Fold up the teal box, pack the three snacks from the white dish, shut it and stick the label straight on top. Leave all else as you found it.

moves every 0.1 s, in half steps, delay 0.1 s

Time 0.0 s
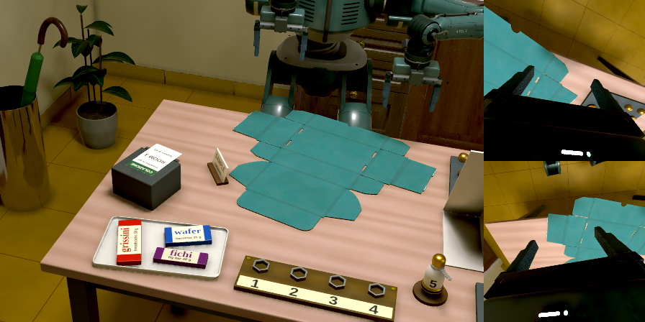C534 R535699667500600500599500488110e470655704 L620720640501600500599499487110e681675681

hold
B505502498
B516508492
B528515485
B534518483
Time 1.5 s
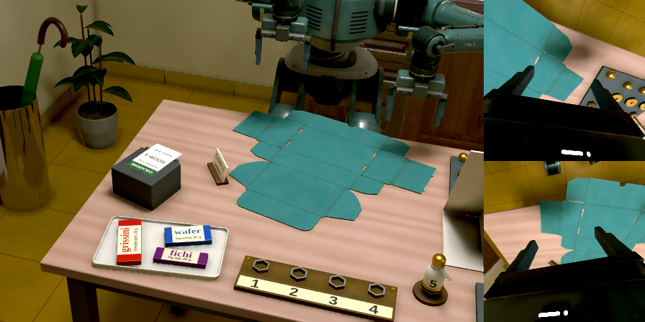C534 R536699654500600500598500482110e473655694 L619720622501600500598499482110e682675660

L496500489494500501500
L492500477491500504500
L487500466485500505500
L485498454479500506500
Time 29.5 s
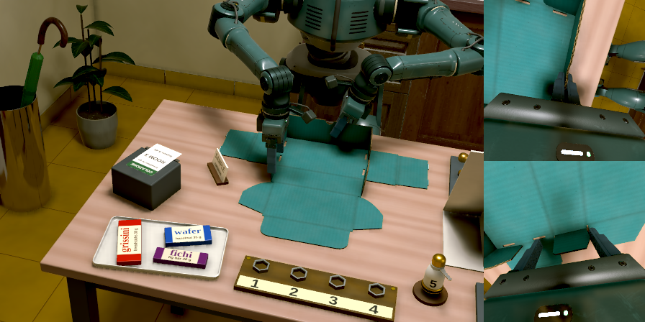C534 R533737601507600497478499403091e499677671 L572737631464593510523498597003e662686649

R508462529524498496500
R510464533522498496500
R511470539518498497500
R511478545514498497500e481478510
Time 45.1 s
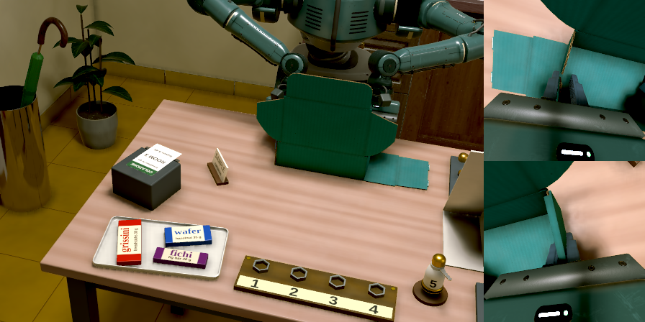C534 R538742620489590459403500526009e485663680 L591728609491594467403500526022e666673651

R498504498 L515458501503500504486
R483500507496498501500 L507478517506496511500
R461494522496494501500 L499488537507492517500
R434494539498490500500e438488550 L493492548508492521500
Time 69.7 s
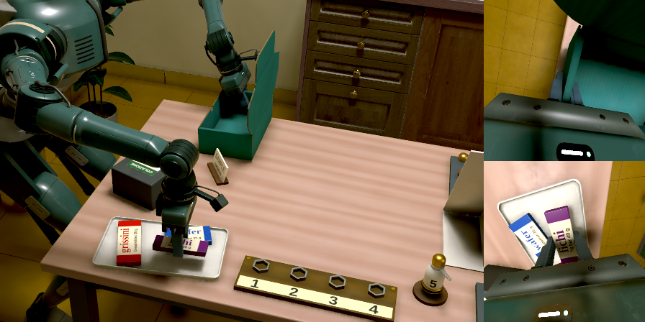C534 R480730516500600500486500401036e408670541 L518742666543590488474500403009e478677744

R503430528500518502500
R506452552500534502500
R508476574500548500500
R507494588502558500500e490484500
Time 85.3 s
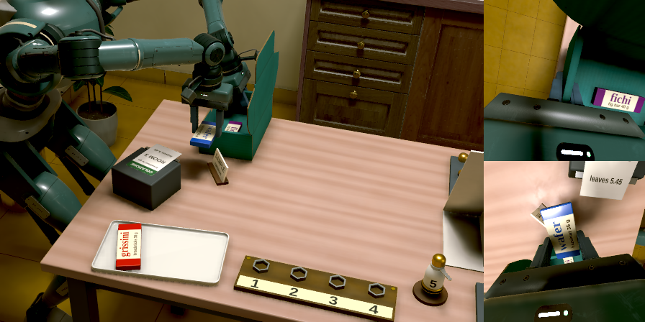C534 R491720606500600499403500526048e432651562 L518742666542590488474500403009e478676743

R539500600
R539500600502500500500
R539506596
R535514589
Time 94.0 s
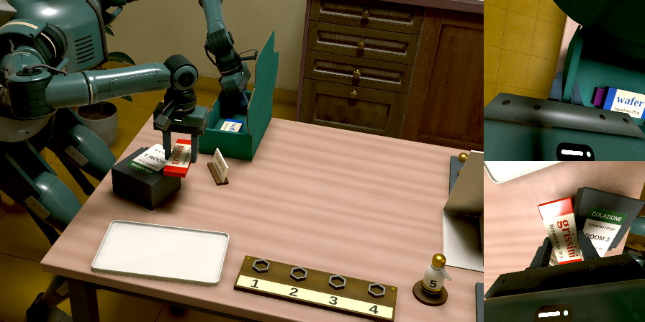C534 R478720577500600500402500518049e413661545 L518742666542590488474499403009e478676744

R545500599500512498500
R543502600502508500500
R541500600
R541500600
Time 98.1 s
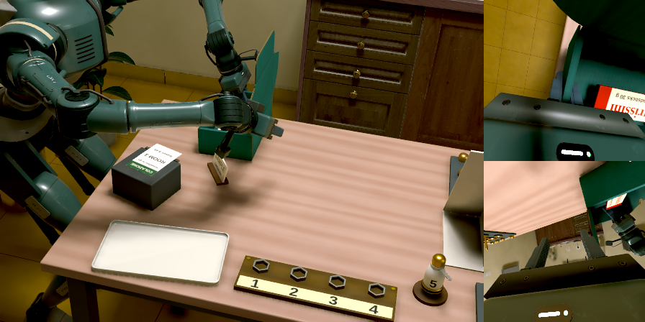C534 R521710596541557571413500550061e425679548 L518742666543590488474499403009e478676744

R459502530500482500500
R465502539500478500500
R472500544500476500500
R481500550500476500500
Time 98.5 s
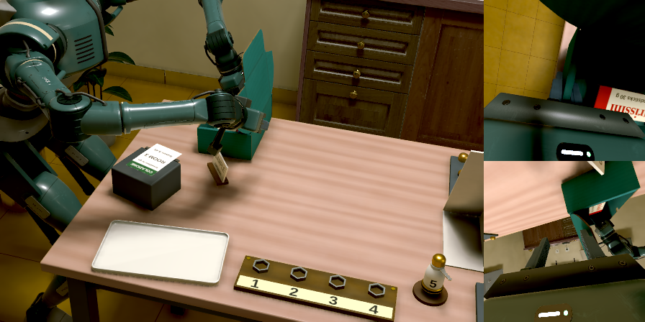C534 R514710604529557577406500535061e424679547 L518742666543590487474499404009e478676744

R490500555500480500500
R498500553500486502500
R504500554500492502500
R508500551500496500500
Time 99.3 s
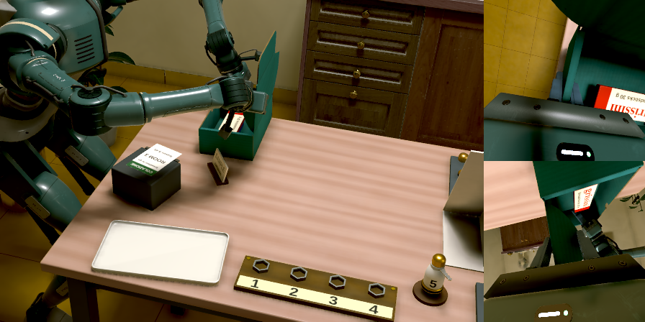C534 R515710620521558579403500526039e432679553 L518742666542590489475499403009e478676743

R508502499500500500490
R508502500500500500490
R508502500500500500490
R508500500500500500472
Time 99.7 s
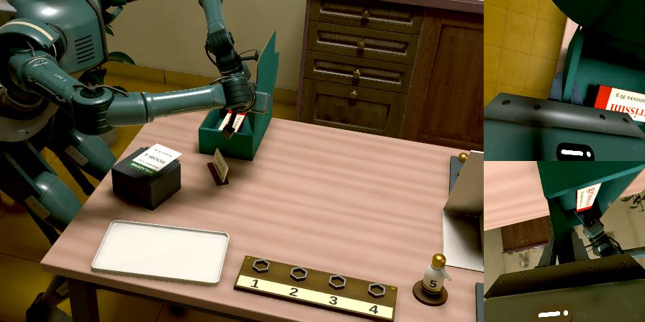C534 R517710620521558579403500526020e433679554 L518742666542590489475499403009e478676743

R506500501
hold
hold
hold
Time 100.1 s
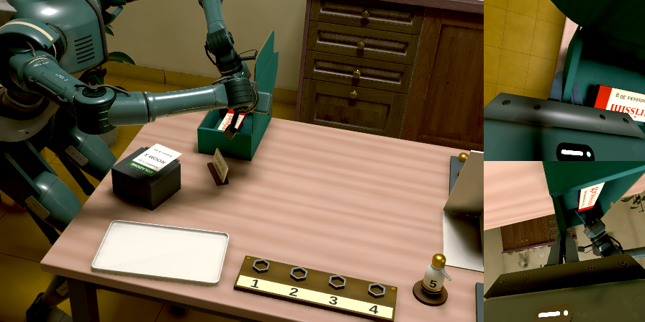C534 R518710619521558579403501525007e434679555 L518742666542590488474499404009e478676744

L500500500500500500500
hold
hold
R500500502
L500500500500500498515
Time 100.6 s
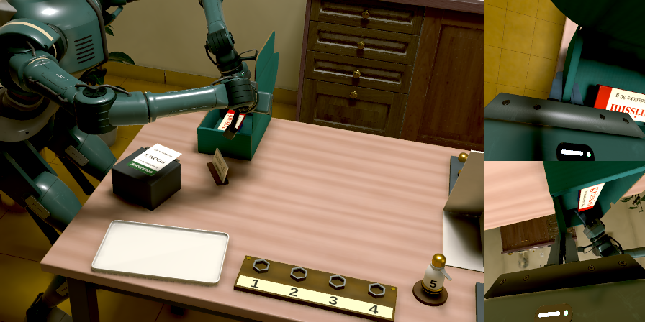C534 R518710619520558579403500525007e434679555 L518742666542590488473500404009e478676744

hold
hold
R502498502502502500500
L498486502
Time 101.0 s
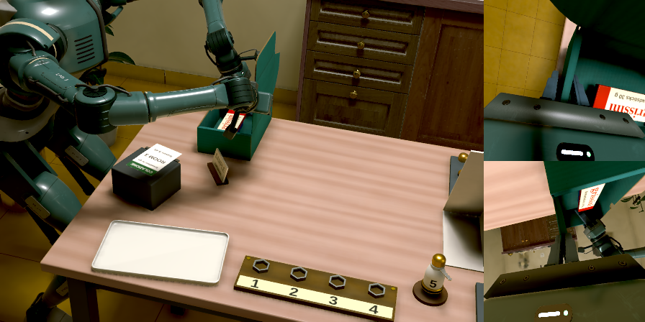C534 R518710620521558579403500525007e434679555 L518742666542590488473500404024e478676744

L489450504500498500500
L483420507501496504536
L483416509498494509500
L489430516491488516500
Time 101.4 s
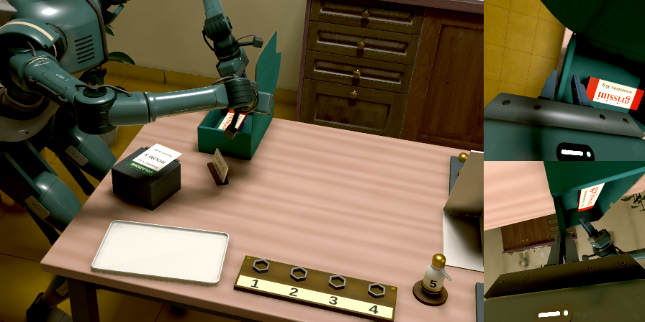C534 R518710620521557579403500526006e434679555 L514725668538592488477497403042e477670746

R500500500 L502456530477472527500
L512476541466458533500
L514486544462454536500
L516486542462454536500e478516553
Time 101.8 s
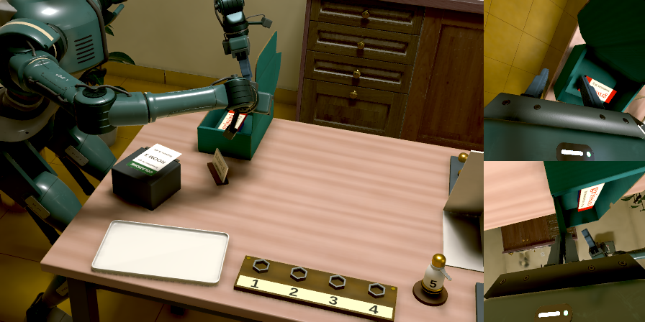C534 R518710620521557579403500526006e434680555 L516720675523594476506474404060e473672757

L518484541462454536500
L519484537462454538500
L526486528465454541500
R500500500 L534488518469456542500
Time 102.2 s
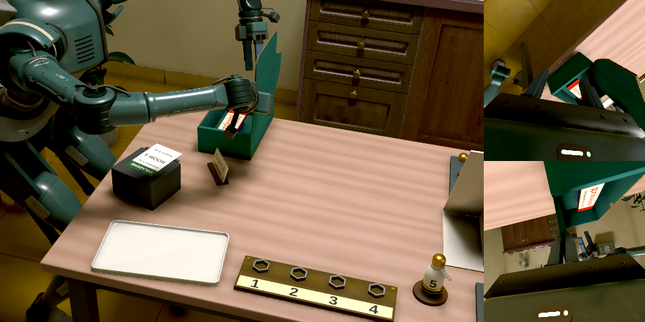C534 R518710620521557579403500526006e434680555 L521717683508589455549457424060e469676765

L542486506472458544500
L545486500472458548500
L548488497472458548500
L548486497472458548500
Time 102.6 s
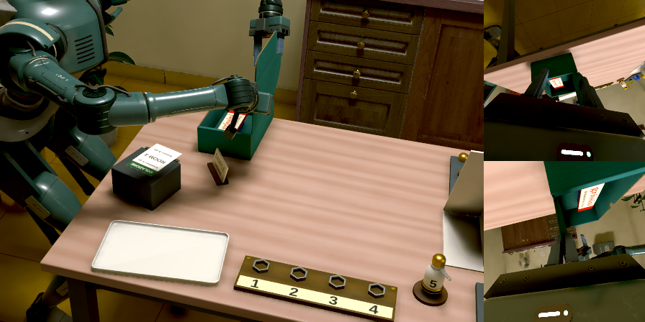C534 R518710620521557579403500526006e434680555 L531713684495577437583468454060e472680760

L548486497472458548500
L554486496472458544500
L561488490477454537500
L558490473483456528500
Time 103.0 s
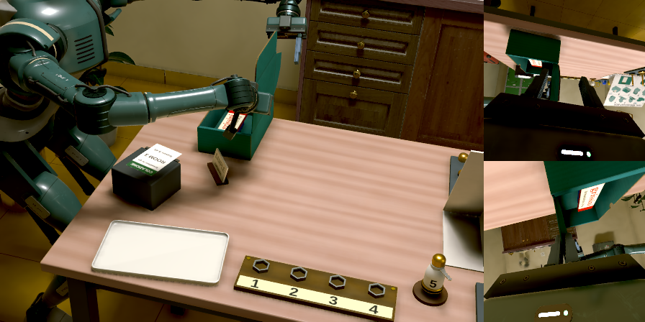C534 R518710620521557579403500526006e434680555 L543710683495560420599494490060e476683753

L534496443490470514500
L506500434498486502500
L475500464502500500500
L456498496500510498500
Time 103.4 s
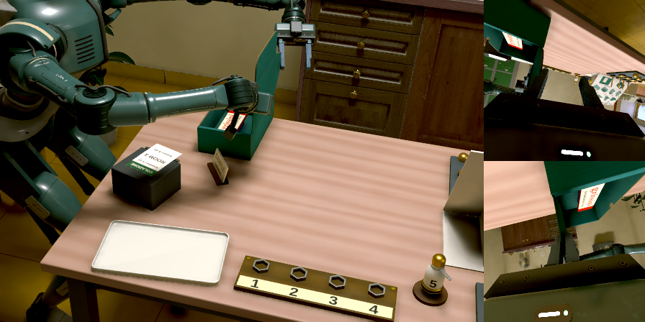C534 R518710620521557579403500525006e434680555 L544710672501558418600500502060e477684750

L449498500498516498500
L449500491500520500500
L450500481500522500500
L454500474500524500500
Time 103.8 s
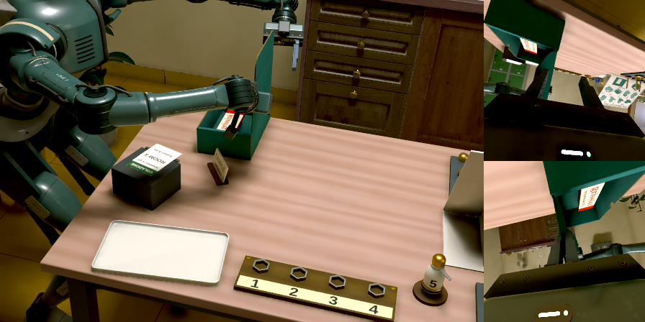C534 R518710620519557580403500524007e434680555 L535710670492557418599499489059e475685754

L459500467500524502500
L466500462500520502500
L474500458500512500500
L479500455500508500500
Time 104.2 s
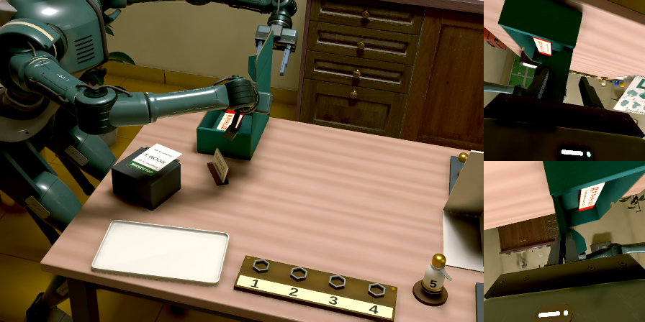C534 R518710620520557579403500525007e434680555 L527710663480557421597500476060e477685749

L485500452
L490500459500500500460
L498500478500498500460
L505500493500498500460
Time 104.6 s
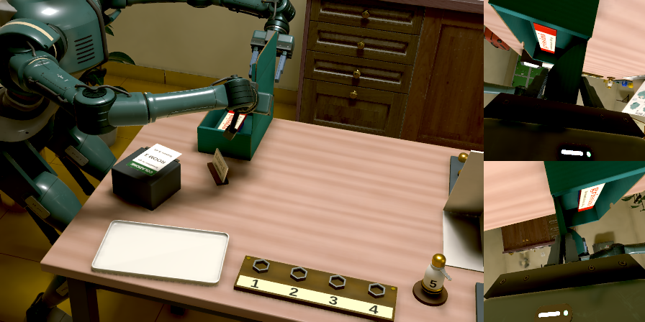C534 R518710620521557579403500526006e434680555 L525710655479558421597500474047e478685745

L507500497500500500460
L506500497500500500490
L504500497500500500490
L506500497498500500467
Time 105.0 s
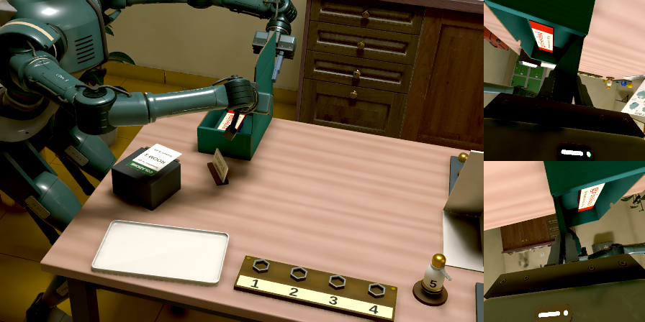C534 R518710620521557579403500526006e434680555 L526710654479558421597500474033e479685743

L507500497
hold
hold
L502500500
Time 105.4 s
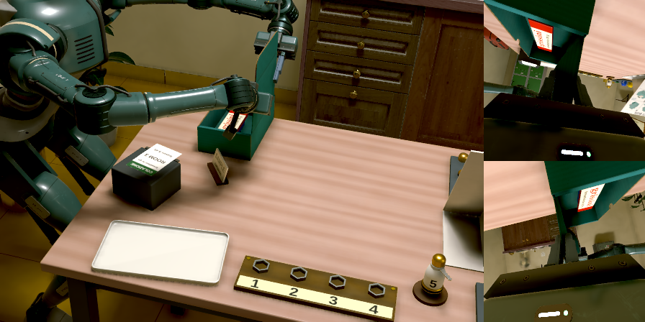C534 R518710620521557579403500525006e434680555 L527710654479557421597500474024e479685742

hold
hold
hold
hold
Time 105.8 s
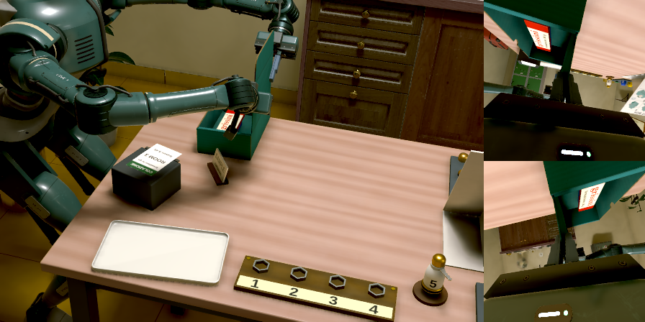C534 R518710620519557580403500524007e434680555 L527710654479557421596500474007e479685742

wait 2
R502498500500504500540
R500498500500504500540
R498500498500504500540
R496502499
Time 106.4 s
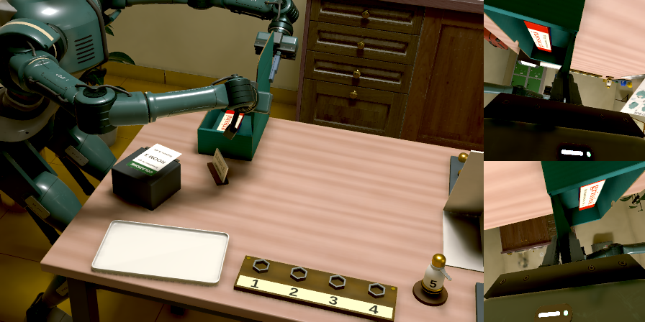C534 R517710620521557579403500525028e434680555 L527710654479557421597500474007e479685742

R496502501
R494500501 L500498500500500500500
hold
R493500493500500500505
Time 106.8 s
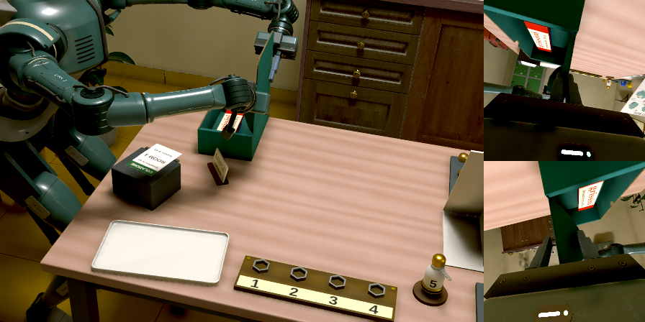C534 R516710620521557579403500526050e433679554 L527710654479557421597500474007e479685742

R480500457
R469496422498500498497
R480478426491502498500
R503458451481502496500
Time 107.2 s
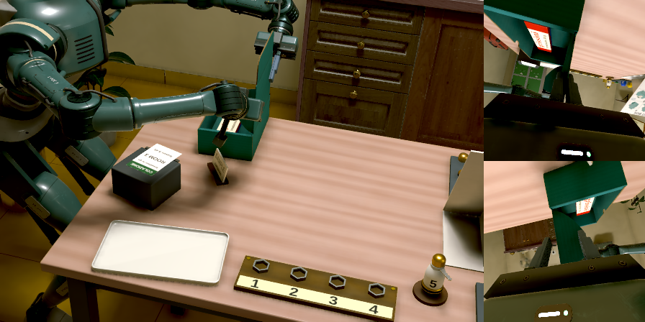C534 R512707606523561576404503527052e426679549 L527710654479557421597500474007e479685742

R519438474470502491500
R529426490466502490500 L500500500
R533422494464504491500
R536424497463504489500
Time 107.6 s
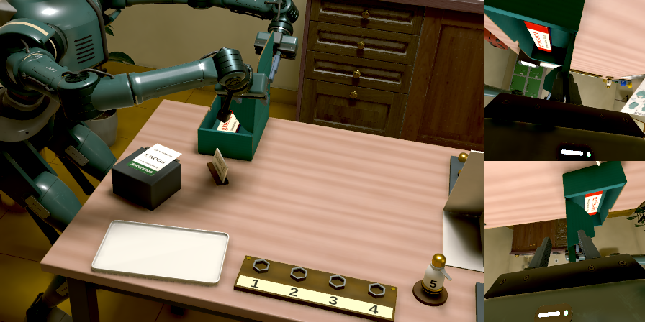C534 R518693603528575560405515526052e430666554 L527710654479557421597500474007e479685742

R544430506464506484500
R550442519468506482500
R547460542477506486500
R541476564486504490500
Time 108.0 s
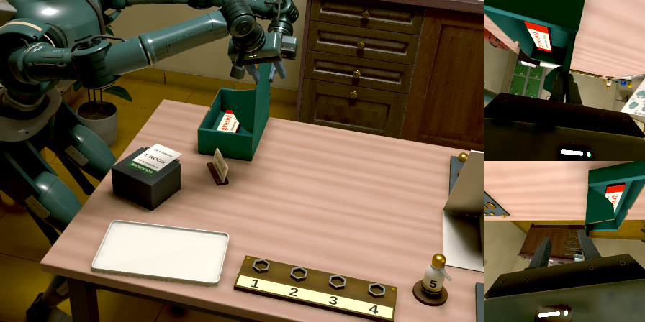C534 R527680608539583540408531525052e437655564 L527710654479557421597500474007e479685742

R535488585493502493500
R529496598
R528500605
R528500607
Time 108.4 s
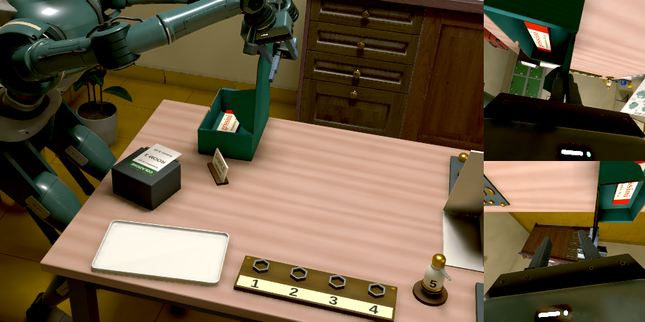C534 R535679628541583537409534524052e445652579 L527710654479557421597500474007e479685742

R526500607
R521500600502500502500
R494504564503500507500
R463508529505500515500
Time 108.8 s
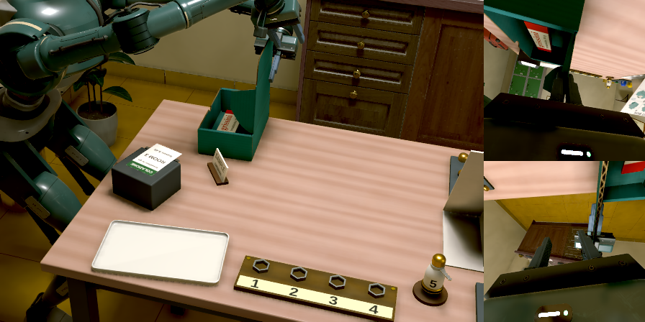C534 R538679649539584538408531525052e451652594 L527710654479557421597500474007e479685742

R449512512506500523500
R451522511508500529500
R459534512509498535500
R467540510511498537500
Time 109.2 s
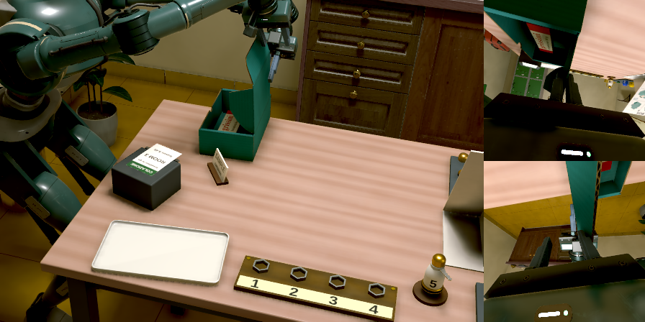C534 R528684651518588544404507526051e452653593 L527711654478558421596499473007e479685742

R473548509509498539500
R479552508509500535484
R483554507504500522500
R487550507501498506500
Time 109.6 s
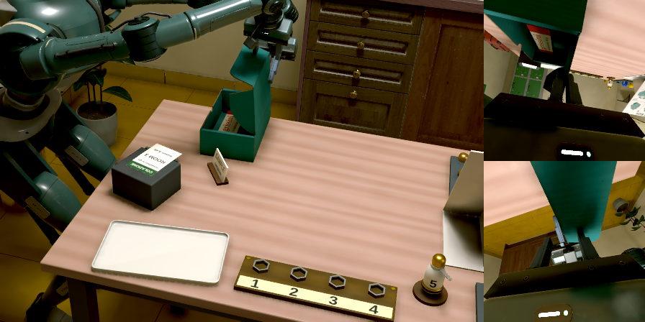C534 R523693652501587549404486526036e455660598 L527711654479558421596499473007e479685742

R493536503
R498520500498500498500
hold
hold
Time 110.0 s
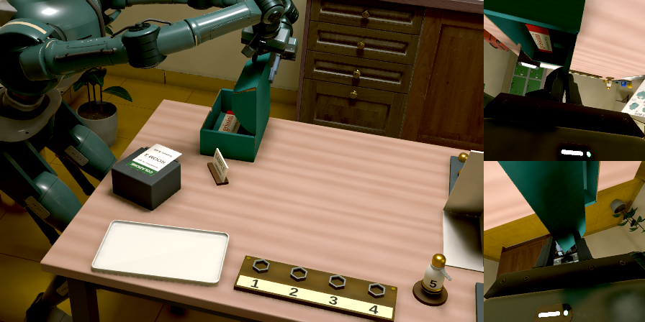C534 R523696652501588548404487525035e455661595 L527711654479558421597500474007e479685742

hold
hold
L498494500498498500540
L498494502498496500540
L499500504498496502539
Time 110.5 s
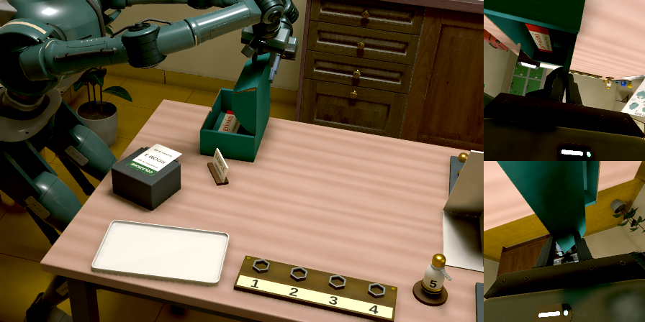C534 R523696652501588548404487526035e455661595 L527709654480557421597499475020e479684743

L499506504
L499506504500498500500
R502506500 L500504508500498500517
L500502535
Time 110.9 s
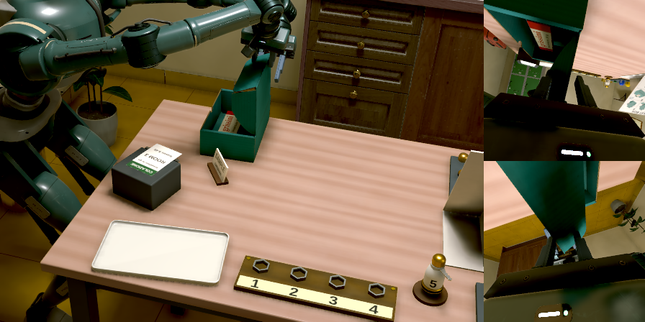C534 R523696652501588548404487525035e455661595 L527710655481557420597500477055e478685745

L501502561
L508502574
L517504568502500500460
L534514551508500499460
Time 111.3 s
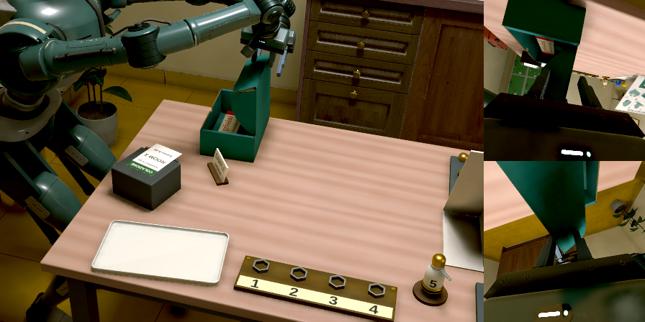C534 R522696652501588548404487525035e455661595 L528710668481557420597500477055e476685753

L544530528516500497460
L544550504528500495460
L536560485533500492466
L517556462527500493500
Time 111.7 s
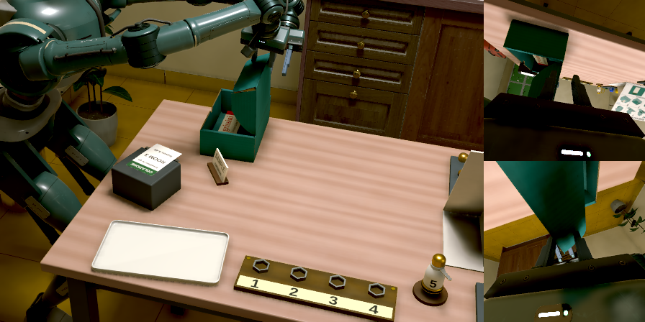C534 R523696652501588548404487525035e455661595 L537718672483569430597500477020e479683742

L500550447518500497500
L489544441512498498500
R500506500500500498503 L482536448507498497500
R485514505498498490500e489490465 L478520468504500497500
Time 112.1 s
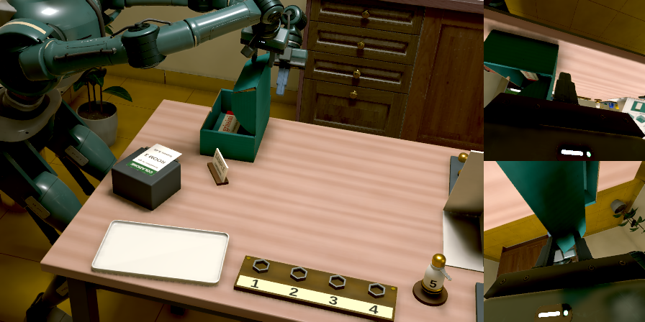C534 R522696653501588548404487525038e455661594 L535729660486578439597500477000e480685734

R469522510495494485500e477486445 L477508488
R461528509494496481500 L485502499
R463532509494498479500
R465538507494500477500
